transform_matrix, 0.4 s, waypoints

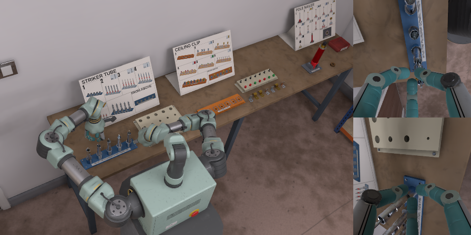R 476 -124 88, 51 0 -86, -75 49 -45, 15, tips 0 -16 146, 13 8 147, -13 8 146. L 532 95 172, 0 0 -100, -93 -37 0, 10, tips 0 13 146, 11 -6 146, -11 -6 147. Base. Camera -476 455 1687, 48 -40 -78, -52 -85 11
right matrix: -0.424 -0.747 0.512 0.476 -0.871 0.492 -0.004 -0.124 -0.249 -0.448 -0.859 0.088; gripper: 0.015; thumb: 0.000 -0.016 0.146; index: 0.013 0.008 0.147; middle: -0.013 0.008 0.146
left matrix: 0.373 -0.928 0.000 0.532 -0.928 -0.373 -0.001 0.095 0.001 0.001 -1.000 0.172; gripper: 0.010; thumb: 0.000 0.013 0.146; index: 0.011 -0.006 0.146; middle: -0.011 -0.006 0.147
base: 0.000 0.000 0.000

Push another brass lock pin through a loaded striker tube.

right matrix: -0.494 -0.869 0.019 0.484 -0.869 0.494 0.002 -0.257 -0.011 -0.016 -1.000 0.066
left matrix: 0.373 -0.928 -0.001 0.532 -0.928 -0.373 -0.001 0.094 0.000 0.001 -1.000 0.172; gripper: 0.011; thumb: 0.000 0.014 0.147; index: 0.011 -0.007 0.147; middle: -0.011 -0.007 0.147
